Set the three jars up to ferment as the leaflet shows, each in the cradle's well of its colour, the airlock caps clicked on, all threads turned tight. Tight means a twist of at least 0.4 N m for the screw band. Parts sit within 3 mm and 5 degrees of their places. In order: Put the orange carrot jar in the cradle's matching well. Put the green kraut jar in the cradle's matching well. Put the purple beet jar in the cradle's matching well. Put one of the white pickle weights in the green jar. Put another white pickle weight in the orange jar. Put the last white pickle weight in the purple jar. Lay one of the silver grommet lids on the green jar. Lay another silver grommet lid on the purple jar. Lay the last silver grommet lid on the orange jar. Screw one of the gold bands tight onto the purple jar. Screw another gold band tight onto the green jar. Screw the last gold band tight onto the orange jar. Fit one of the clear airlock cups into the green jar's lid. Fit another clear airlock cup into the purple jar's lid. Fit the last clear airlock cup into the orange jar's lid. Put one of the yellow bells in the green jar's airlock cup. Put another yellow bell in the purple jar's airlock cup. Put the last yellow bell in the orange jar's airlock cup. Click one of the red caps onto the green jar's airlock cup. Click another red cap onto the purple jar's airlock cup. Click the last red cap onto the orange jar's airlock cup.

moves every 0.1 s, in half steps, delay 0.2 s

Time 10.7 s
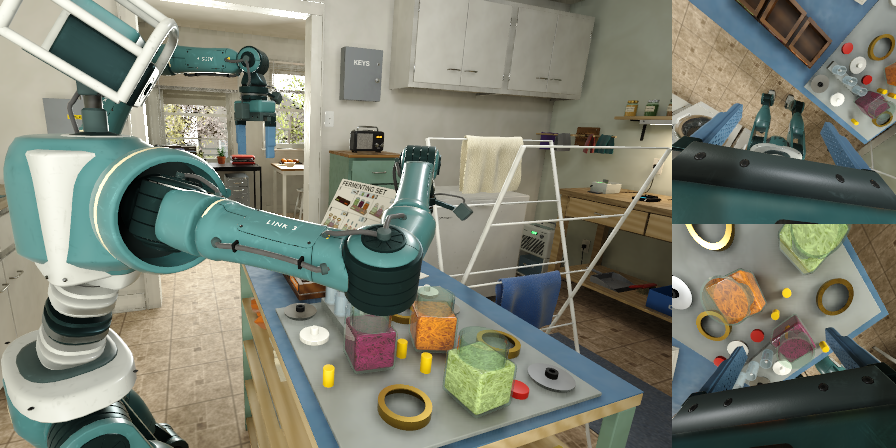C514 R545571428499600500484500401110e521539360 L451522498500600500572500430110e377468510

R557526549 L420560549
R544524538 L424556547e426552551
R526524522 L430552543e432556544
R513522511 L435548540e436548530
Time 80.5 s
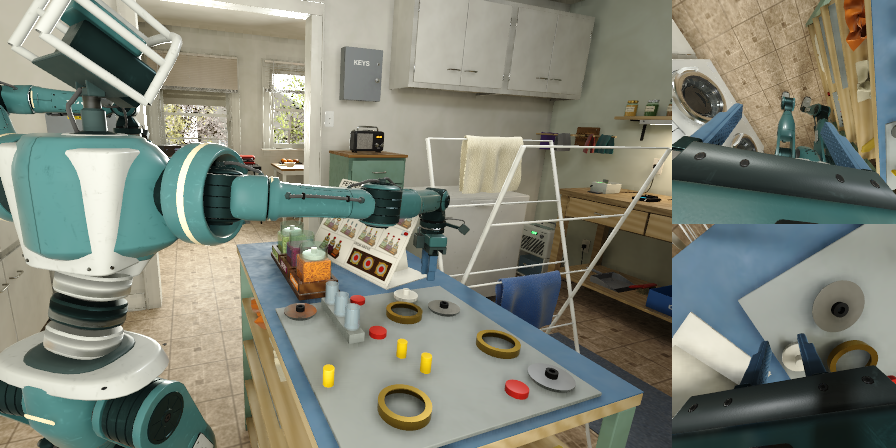C514 R569599504500600500504500400037e530536439 L365546522500600500597500475110e294491495

R467502493500542502500
R480512496500528502500
R492518499500512500500
R498514500
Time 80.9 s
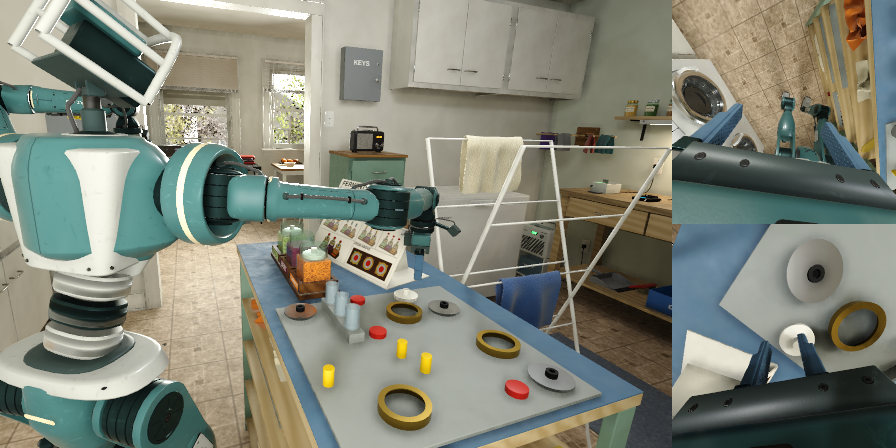C514 R563599502500600500474500403037e531536433 L365546522500600500597500475110e294491495

R500504502500500500500
R500500500
hold
hold
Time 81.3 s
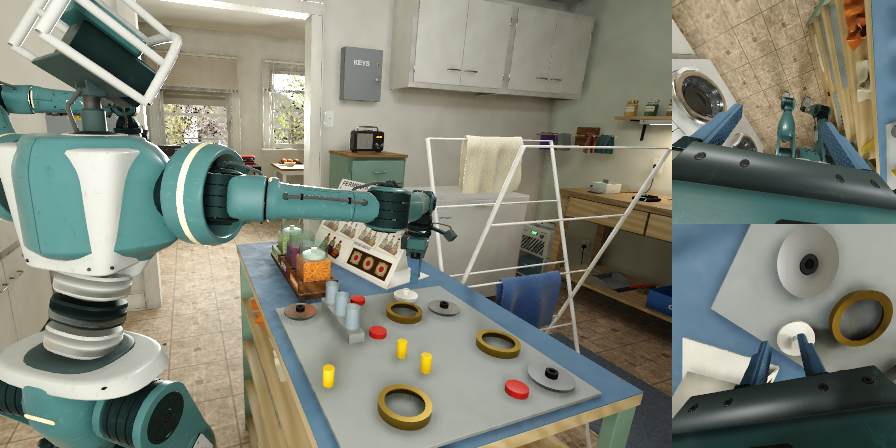C514 R562601502500600500469500405037e531536433 L365546522500600500597500475110e294491495

hold
R488506495
R475512490
R473518488
R477522490
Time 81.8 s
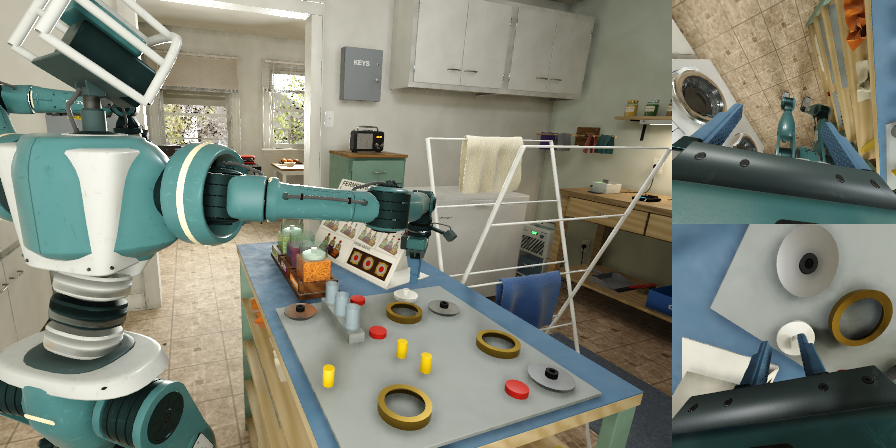C514 R560602501500600500469500405037e531536431 L365546522500600500597500475110e294491495

R484526495
R492526497
R498522498
R500514500
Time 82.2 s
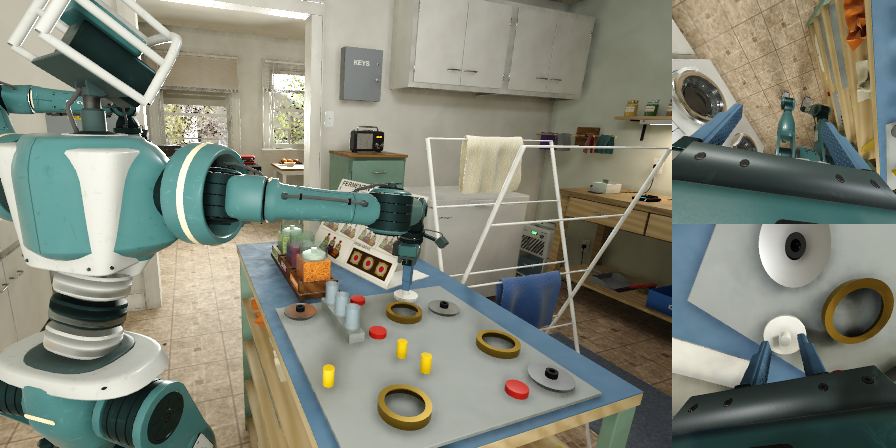C514 R556607499500600500469500405037e531537429 L365546522500600500597500475110e294491495

R500508500
hold
hold
hold
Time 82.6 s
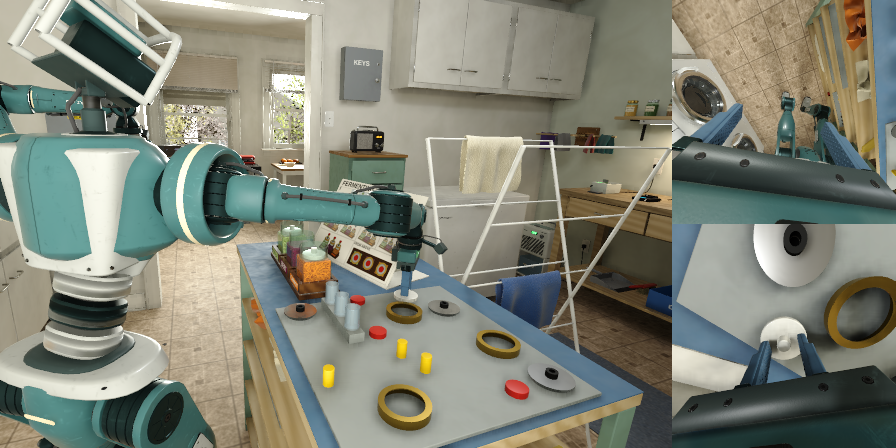C514 R556610499500600500469500405037e531538429 L365546522500600500597500475110e294491495

R500500500500500500463
hold
hold
hold
hold
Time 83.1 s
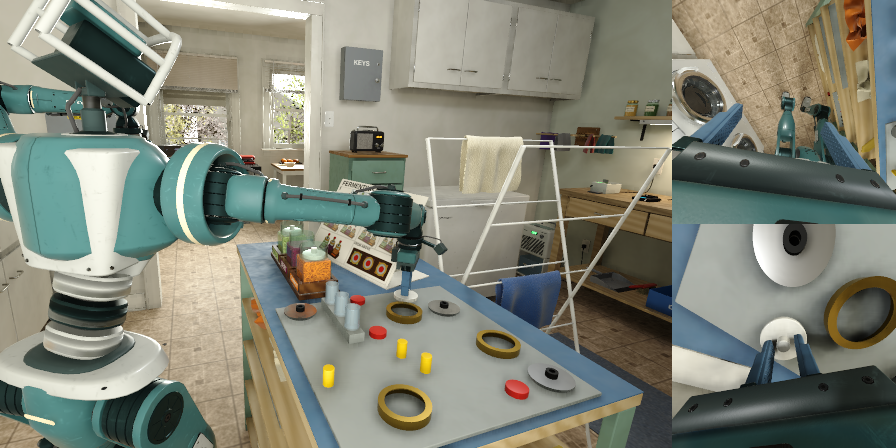C514 R556610499500600500469500405020e531538429 L365546522500600500597500475110e294491495

hold
R498488500
R494466501500498500500
R482442506500494500500
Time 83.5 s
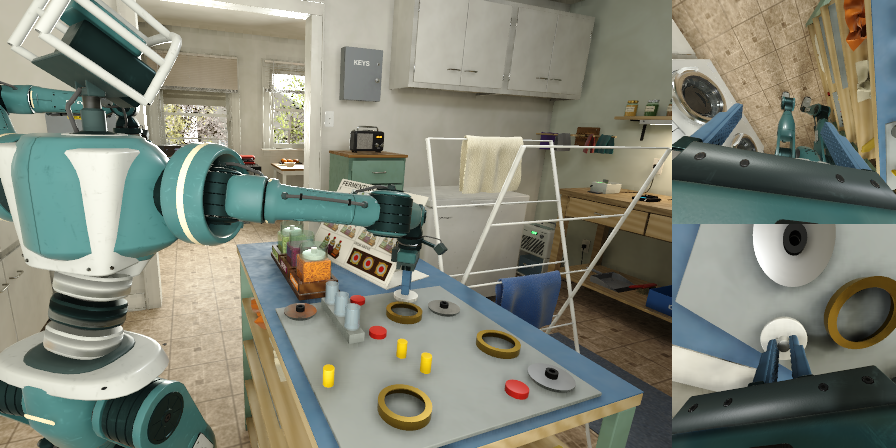C514 R556610499500600500469500405016e531538429 L365546522500600500597500475110e294491495

R465426509500488500500e503474488
R443418515500484502500
R424416523500480502500
R409420532498476500500
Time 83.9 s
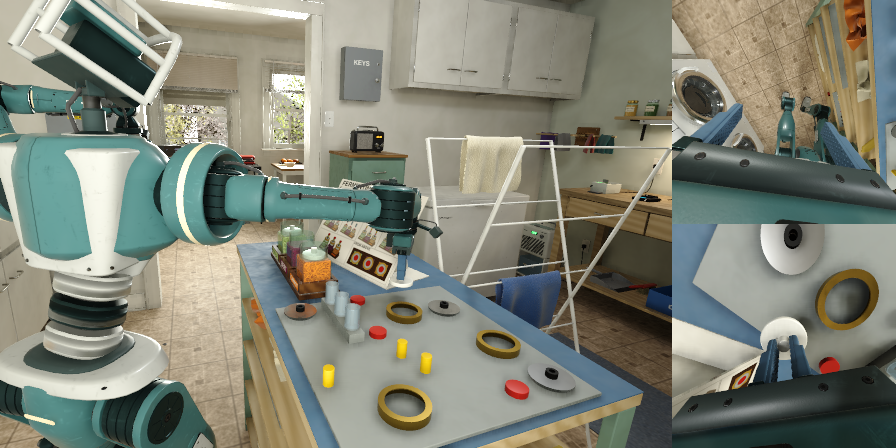C514 R550597500500600500475500403016e532535427 L365546522500600500597500475110e294491495

R401426539498472500500
R398434545500470502500
R396444550500470502500
R395452556500472500500
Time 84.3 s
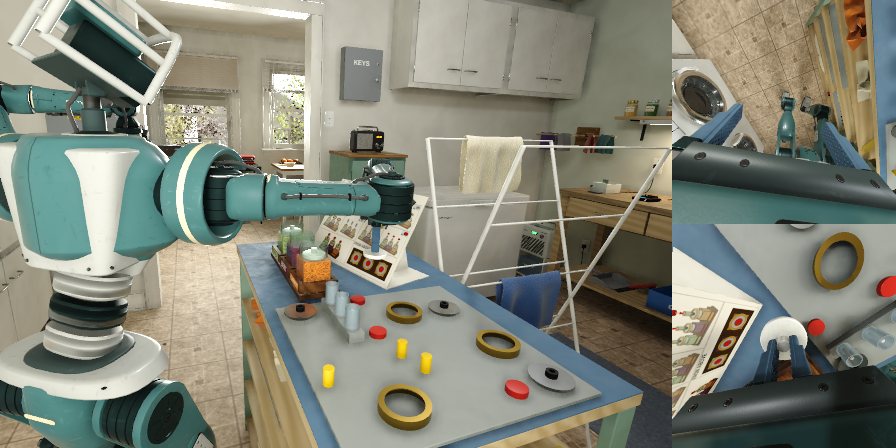C514 R531580507500600500493500400016e532531430 L365546522500600500597500475110e294491495

R393460562500472500500e479482578
R394468568500472502500e472480585
R396478574500472502500
R402488575500474500500
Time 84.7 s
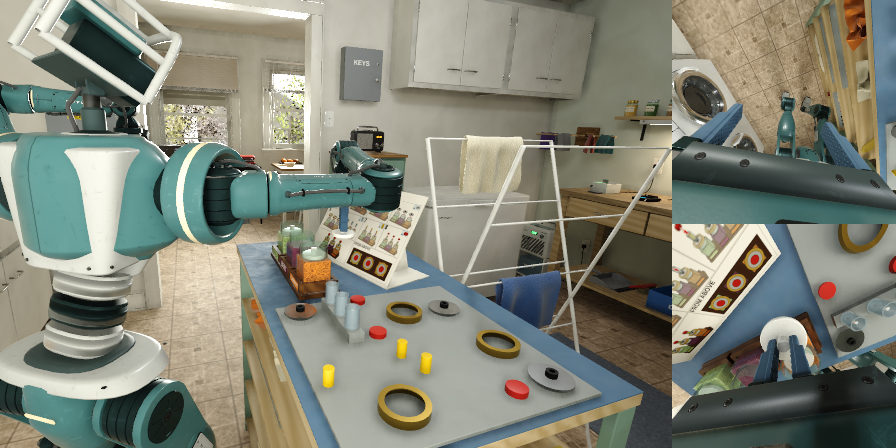C514 R509570519500600500514500401016e529528444 L365546522500600500597500475110e294491495

R412496574500478500500
R428504565500482500500
R445510555502486500500
R463516539502492500500
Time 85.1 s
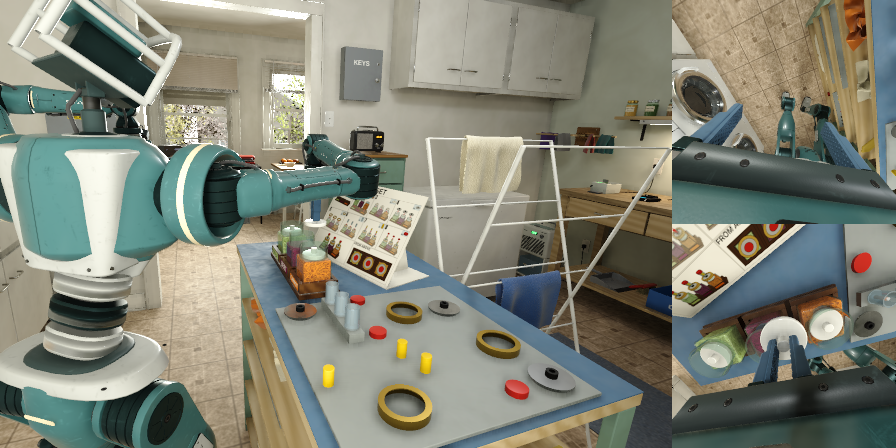C514 R488568534500600499532499405016e519526463 L365546522500600500597500475110e294492495

R480522522502496500500
R493518509
R498508502
hold
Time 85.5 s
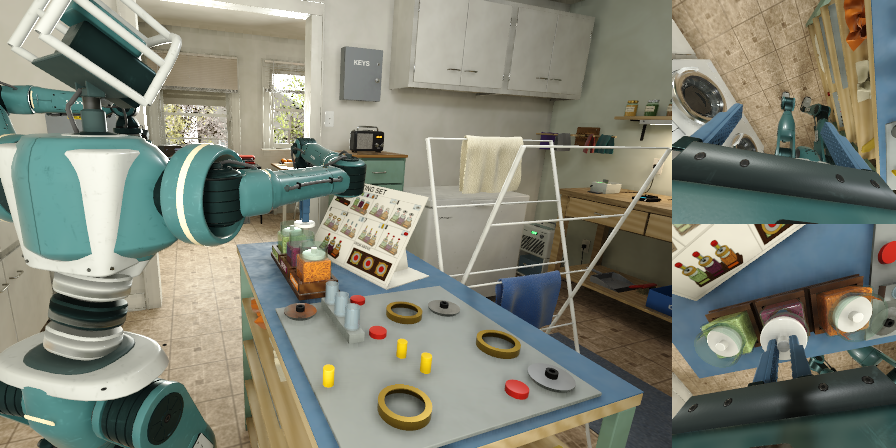C514 R481572541500600500537500407016e512527472 L365546522500600500597500475110e294492495

hold
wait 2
R496510496
R491520493
R491530493
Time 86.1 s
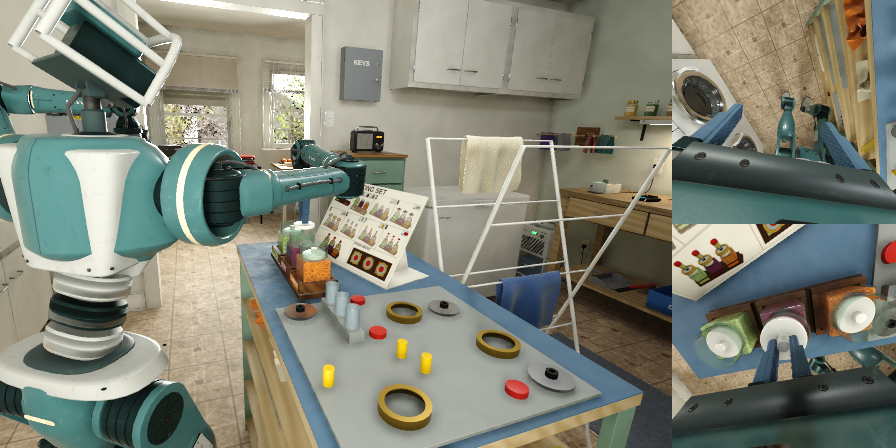C514 R481573541500600500537500407016e512528472 L365546522500600500597500475110e294492495

R495534494
R498534498
R500532500
R500528500
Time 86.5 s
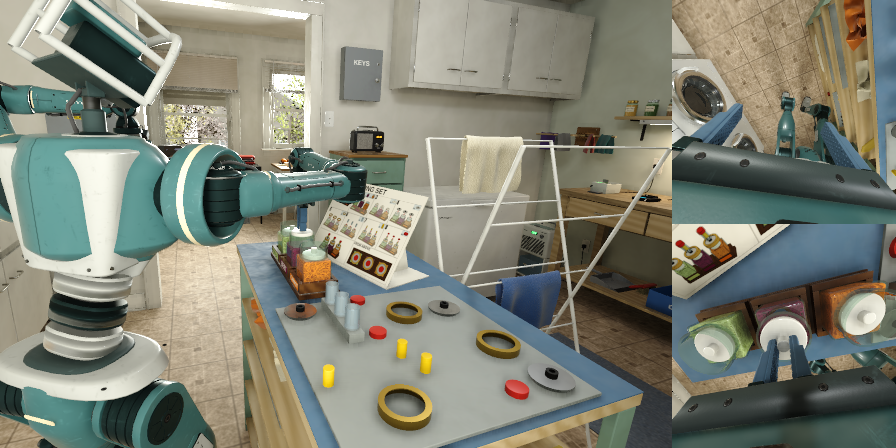C514 R480579540500600500537500407016e513530472 L365546522500600500597500475110e294492495

R500524500
R500518500
R500512500
hold
